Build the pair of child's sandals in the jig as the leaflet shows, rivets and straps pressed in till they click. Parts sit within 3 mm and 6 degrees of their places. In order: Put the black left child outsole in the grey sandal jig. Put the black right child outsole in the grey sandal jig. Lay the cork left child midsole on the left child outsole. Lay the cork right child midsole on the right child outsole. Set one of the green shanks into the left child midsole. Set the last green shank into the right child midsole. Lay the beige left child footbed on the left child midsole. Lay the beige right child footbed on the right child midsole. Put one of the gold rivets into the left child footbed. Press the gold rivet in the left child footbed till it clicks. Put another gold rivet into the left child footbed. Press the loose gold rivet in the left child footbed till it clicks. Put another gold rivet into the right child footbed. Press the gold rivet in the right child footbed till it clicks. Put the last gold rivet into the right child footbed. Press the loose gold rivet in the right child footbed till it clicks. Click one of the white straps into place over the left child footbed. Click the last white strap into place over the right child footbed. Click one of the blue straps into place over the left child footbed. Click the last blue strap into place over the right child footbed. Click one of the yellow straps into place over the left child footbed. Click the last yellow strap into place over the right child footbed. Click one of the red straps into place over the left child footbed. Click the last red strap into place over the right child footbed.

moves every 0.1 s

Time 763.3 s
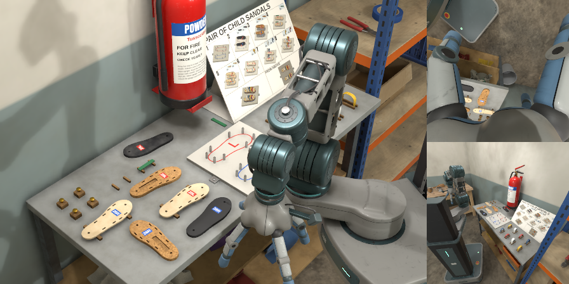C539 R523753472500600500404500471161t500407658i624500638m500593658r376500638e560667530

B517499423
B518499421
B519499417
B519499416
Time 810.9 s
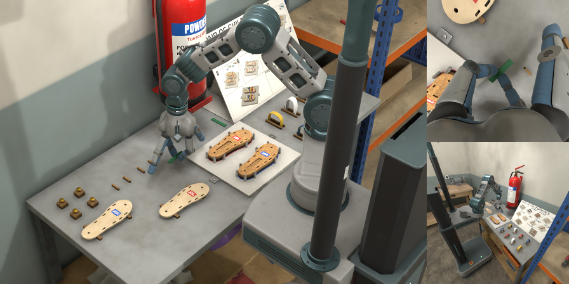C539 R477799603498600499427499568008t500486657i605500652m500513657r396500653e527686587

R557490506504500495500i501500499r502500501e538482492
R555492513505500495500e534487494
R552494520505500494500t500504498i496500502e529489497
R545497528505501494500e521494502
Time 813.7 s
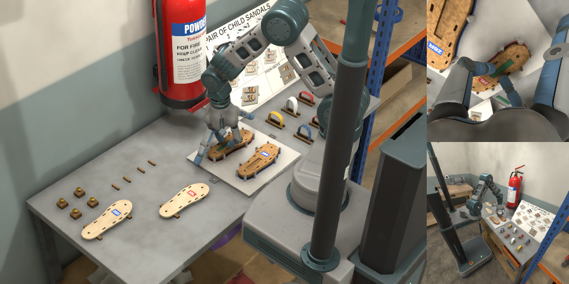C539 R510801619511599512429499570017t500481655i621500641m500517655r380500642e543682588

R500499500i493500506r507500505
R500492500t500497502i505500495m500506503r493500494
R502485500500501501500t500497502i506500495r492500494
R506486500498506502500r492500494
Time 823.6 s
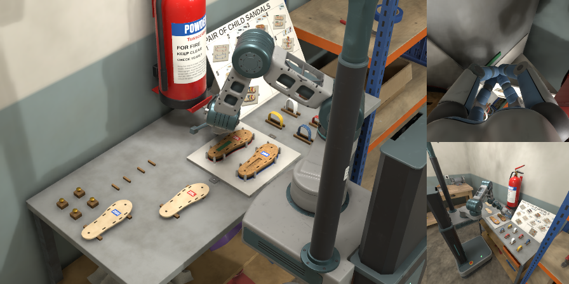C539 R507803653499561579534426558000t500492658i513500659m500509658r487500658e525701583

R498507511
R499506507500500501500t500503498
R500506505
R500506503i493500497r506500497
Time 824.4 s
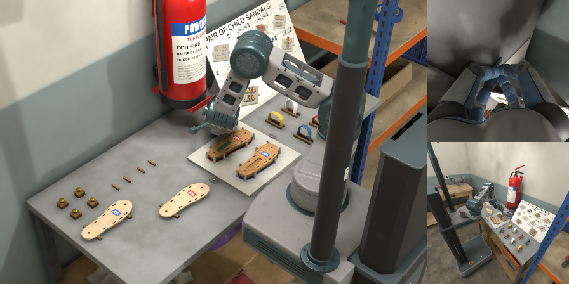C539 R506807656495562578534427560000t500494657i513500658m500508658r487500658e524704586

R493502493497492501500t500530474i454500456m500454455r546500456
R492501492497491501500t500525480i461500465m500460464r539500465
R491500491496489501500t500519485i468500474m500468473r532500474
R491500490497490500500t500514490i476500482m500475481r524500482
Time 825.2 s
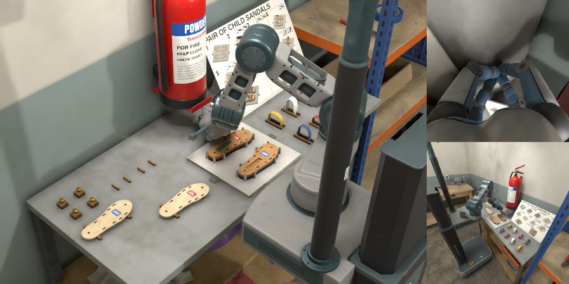C539 R497807648479567571521432570000t500492655i516500658m500510658r485500658e527699584

R484502483i499500500m500498500
R485502483t500498502i498500500r503500500
R485502483t500500499i492500495m500491494r508500495
R484502483t500513490i473500481m500471479r528500480e493504486
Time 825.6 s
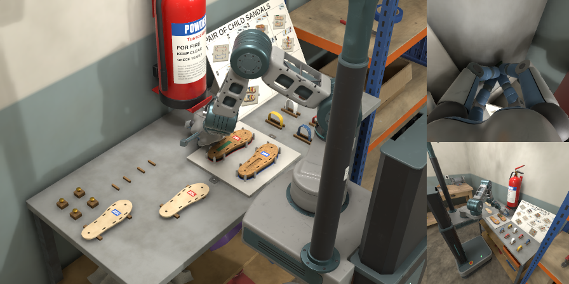C539 R490807641478567571521432570000t500493655i515500658m500509658r486500658e522700579

R484501483499501500500t500524481i459500465m500458462r542500464e494504487
R486501483t500527479i457500461m500456457r544500460
R486500482499501500500
R485500482499502500500m500456458
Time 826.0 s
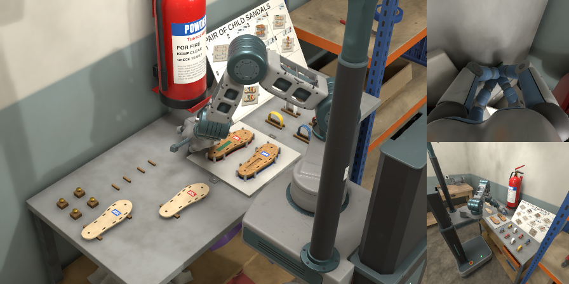C539 R485807635479568570522433571000t500494654i511500655m500507656r489500656e520700574

R485500482i458500463
R485500483500502499500
R486500483499502499500r543500461
R486500483t500524482i461500466m500459462r540500465
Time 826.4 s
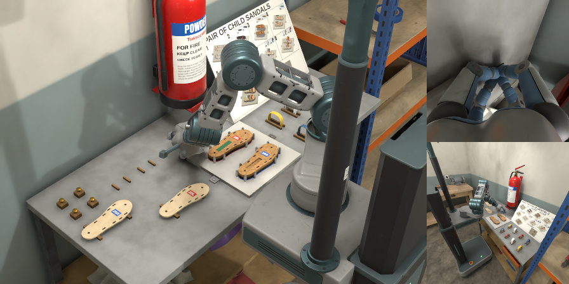C539 R477808626482569570523434571000t500494654i511500655m500507656r489500656e516701569

R485500483499501500500t500519486i467500474m500465470r534500473
R485500483499502500500t500523482i462500467m500460463r539500466
R486499484499502500500t500526480i459500462m500457458r542500461
R488500484t500524482i460500466m500458462r541500465
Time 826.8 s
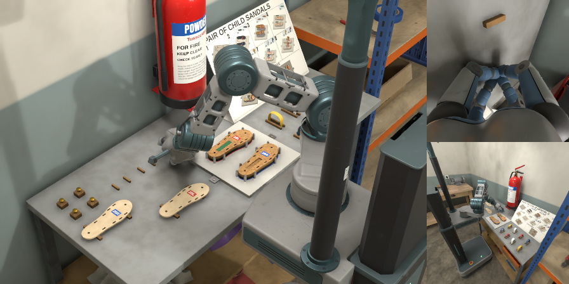C539 R471807619483570569525435572000t500494654i511500655m500507656r489500656e512702564

R490500483499501500500t500525482i460500465m500458461r541500464
R494500483t500526480i458500462m500456458r543500461
R497500483499500499500
R500500483t500527480
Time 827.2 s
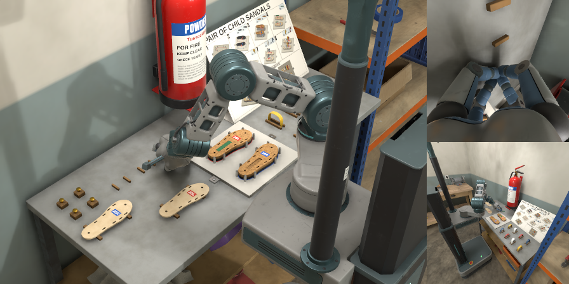C539 R468807613484571569526436572000t500494654i511500655m500507656r489500656e511702560

R501500482499500500500
R501500483t500524482i461500466m500459462r540500465
R501499485t500519486i467500474m500465470r534500473
R500493491t500514490i474500481m500472478r527500480
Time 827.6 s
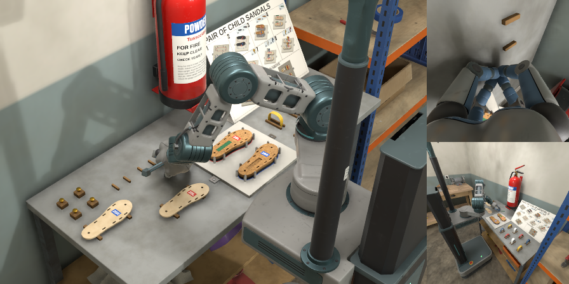C539 R469807604484571568525436573000t500494654i511500655m500507656r489500656e511701556

R500486497t500511493i479500485m500477483r522500485
R500483500499501500500t500504496i487500490m500487489r514500490
R500484500497503499500t500490501i503500498m500505497r497500498
R499489501494509499500t500481503i514500502m500519501r486500501e506491510
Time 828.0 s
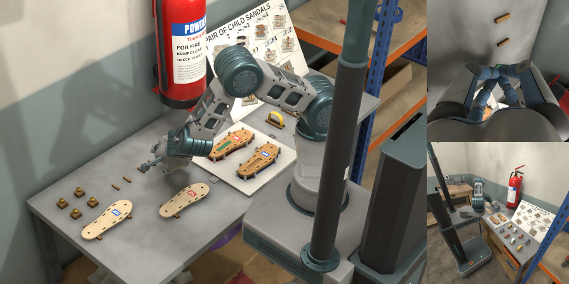C539 R469801603486573567526438574000t500492653i513500655m500508655r487500655e514696556

R498495501490515499500t500481504i515500503m500519502r485500502
R499498502487519498500t500488503i511500503m500515503r489500503
R498499502486521499500t500496501m500506501
R499499502486522500500t500500501i501500501m500501501r499500501
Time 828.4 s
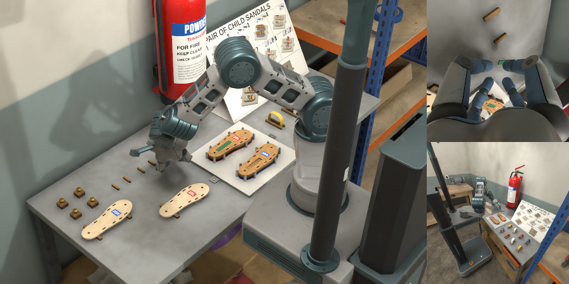C539 R469800604501582557542448574033t500474657i526500657m500526657r474500657e513695563

R499499502486522502500t500501500i499500500r501500500
R499498502486522503500m500499500
R500498503486522504500t500501500
R500499503486522506500m500499500
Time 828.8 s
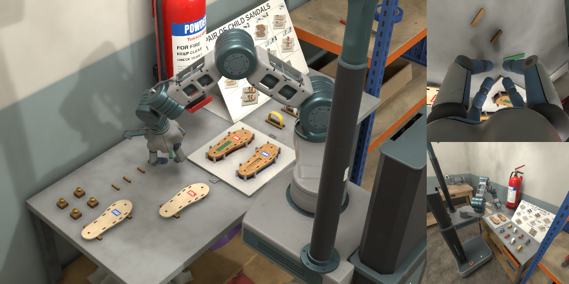C539 R469800604514593534570467563032t500475657i526500658m500526658r474500658e513694572

R501499502487521507500i499500500m500499500r501500500
R501499502487521508500
R501499502488522509500t500501500i499500500m500499500r501500500
R501499502489521510500i499500500m500499500
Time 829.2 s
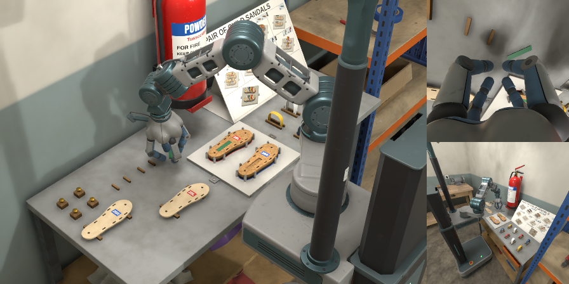C539 R469799604510599512590486542031t500475657i525500658m500525658r475500658e519694581

R501500501490519510500
R501503501493514508500
R501505501495509505500
hold
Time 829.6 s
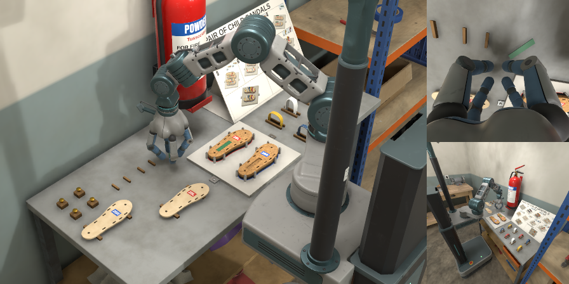C539 R469800604501600501597499523029t500476657i524500658m500524658r475500658e525693586

R500501500499502501500
R500500500500501500500
hold
R500499500
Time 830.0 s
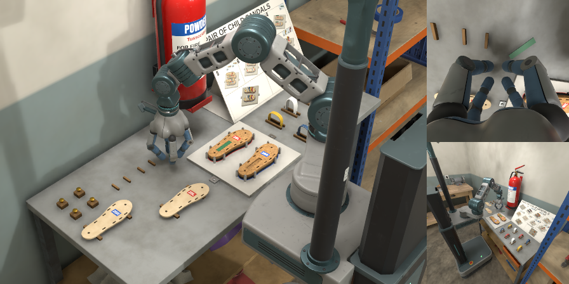C539 R469800604500600500598500520029t500476657i524500658m500524658r475500658e525693587

R500491500
R500483500500498500500
R500484501500492500500
R500491502500484500500
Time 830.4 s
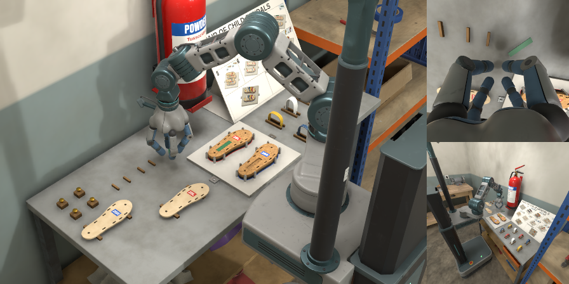C539 R469795604500600500597500525029t500476657i524500658m500524658r475500658e527691586

R499496503500475499500
R499499503500469499500
R499500503500467499500e502506501
R500500503500467499500
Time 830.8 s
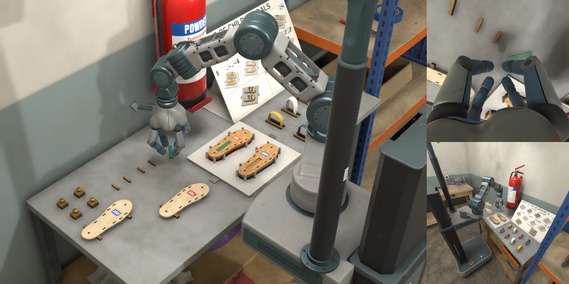C539 R468794605501600500578499563029t500476657i524500658m500524658r475500658e527691587

R501500503500467500500
R499501504500467500500
R499500504500467499500
R500500503501467499500
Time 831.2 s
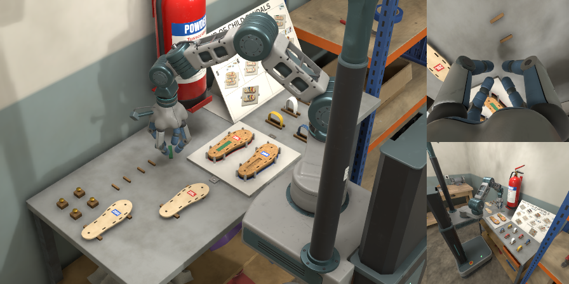C539 R469794607502600500539499592029t500476657i524500658m500524658r475500658e526692587

R499500503501467500500
R500500503501466500500
R500500504501466499500e500503500
R500501503500467499500e502503500
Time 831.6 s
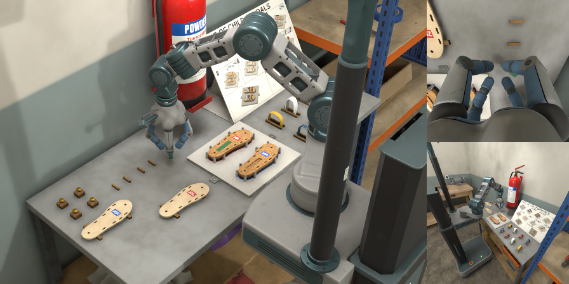C539 R468794609502600503490498599029t500476657i524500658m500524658r475500658e526692587

R500501503500467500500
R500501503501467500500
R500500503501467500500
R499501505501468500500
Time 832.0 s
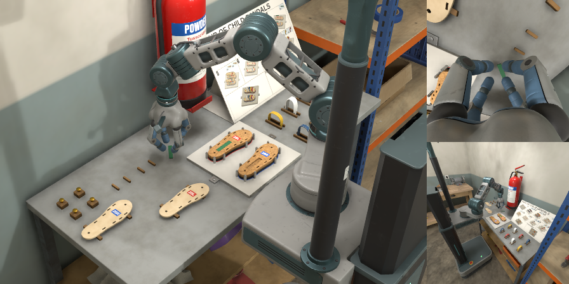C539 R468795610501600504449497586029t500476657i524500658m500524658r475500658e526692587

R499504514501474500500
R498507521500483499500
R499513518500492499500
R500516510500497500500
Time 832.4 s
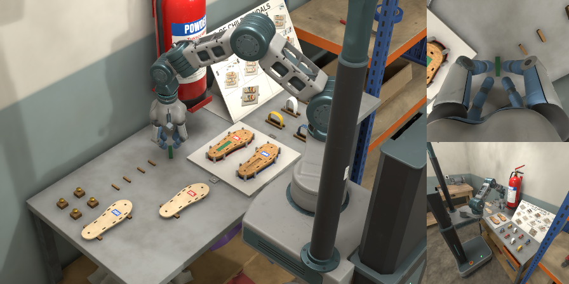C539 R468798617500600504423498564029t500476657i524500658m500524658r475500658e524695591

R500511503
hold
hold
R500500500
R500501500
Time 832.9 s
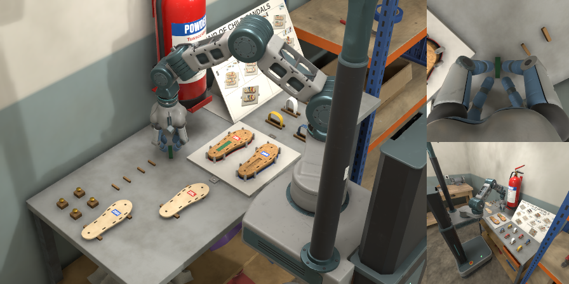C539 R468801618500600504423497564029t500476657i524500658m500524658r475500658e524696592

R500507500e501507500
R500513500e498509501
R501513501e497508502
R500511500
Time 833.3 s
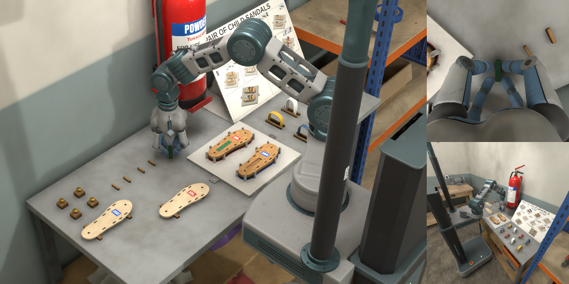C539 R468805618500600504423497564029t500476657i524500658m500524658r475500658e523699592

R500509500
R500508500
hold
hold
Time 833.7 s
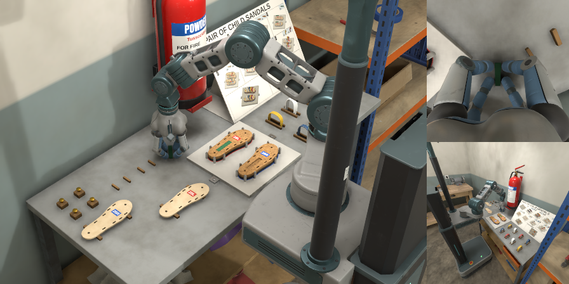C539 R468808618500600504423497564029t500476657i524500657m500524658r475500658e522701592

Rt500505500i495500500m500495500r506500500
hold
Rt500505500i495500500m500495500r506500500
Rt500505500i495500500m500495500r506500500
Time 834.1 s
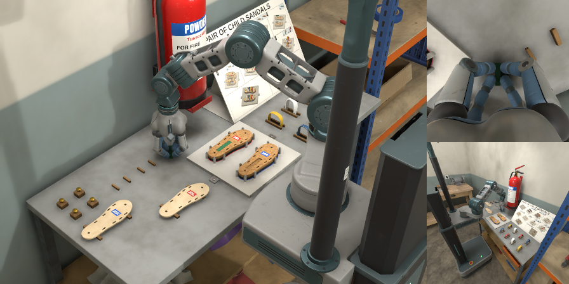C539 R468808618500600504423497564020t500481657i520500657m500520658r481500658e522701593

Rt500505500i495500500m500495500r506500500
Rt500505500i495500500m500495500r506500500
Rt500505500i495500500m500495500r506500500
Rt500505500i495500500m500495500r506500500
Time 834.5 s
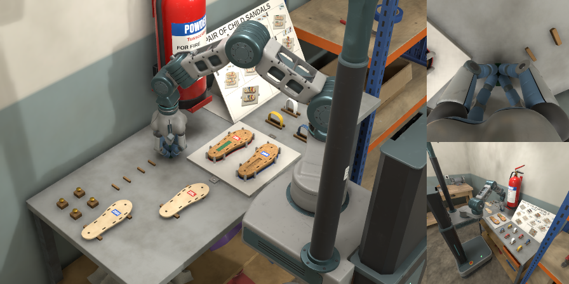C539 R468808618500600504423497564009t500487658i515500658m500515658r487500658e522700593

Rt500506500i494500500m500494500r507500500
Rt500506499i494500499m500499499r503500499
Rt500503499i497500499m500496498r505500498
Rt500506497i493500496m500491496r509500495
Rt500507495i490500494m500488494r512500493
hold
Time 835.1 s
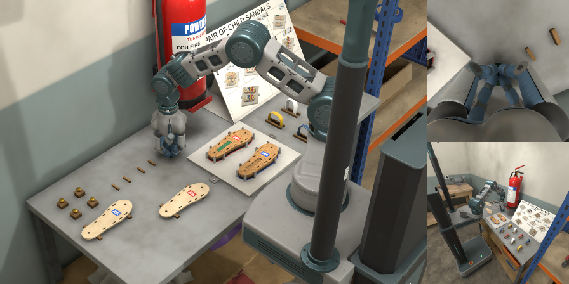C539 R468808618500600504423497564007t500488659i513500659m500514659r488500659e522700592

R500500500
R500496500r512500494
R501491500
R502487499
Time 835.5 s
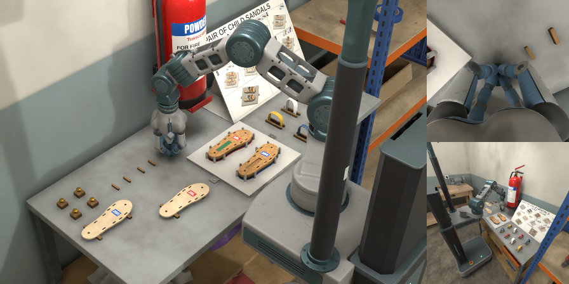C539 R468806618500600504423497564007t500488658i513500658m500514659r488500659e523699592

R510485496499504500500
R524484492498510500500
R537485488498515500500
R544485485497517500500
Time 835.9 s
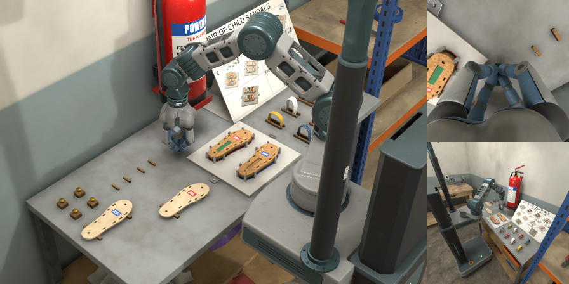C539 R477800615500600502432498573007t500488658i513500658m500514659r488500659e531692590

R547487484496518500500
R548489483496519500500
R549492483496519500500e540482488
R549494483496519500500e541486486
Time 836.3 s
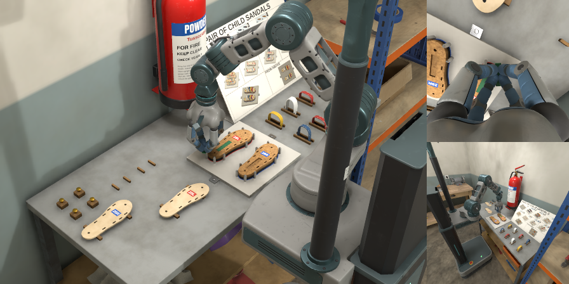C539 R495795608499600498451501587007t500488658i513500658m500514659r488500659e548683585

R550495484497520501500
R549497483497519501500
R547500484497518501500
R545501485497518501500
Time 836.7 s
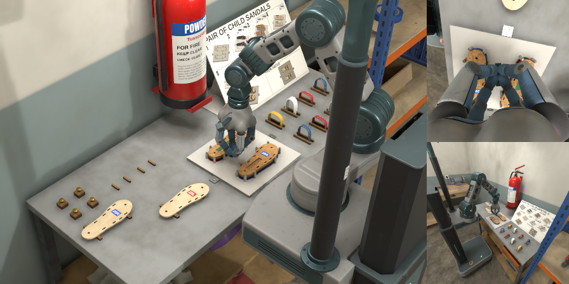C539 R519794600495600495481504598007t500488658i513500658m500514659r488500659e565677578

R537504488497515501500
R523508492498509501500
R509509497
R503505499
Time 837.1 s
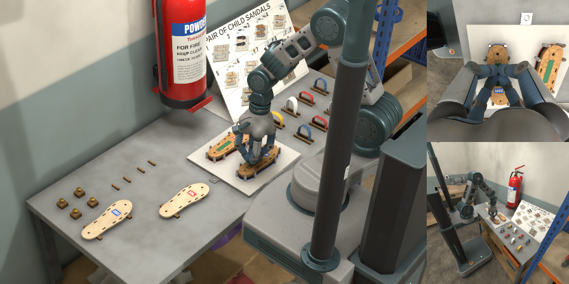C539 R529796596493599493496507600007t500488658i513500658m500514659r488500659e571675575

hold
hold
hold
R499504501499501500500
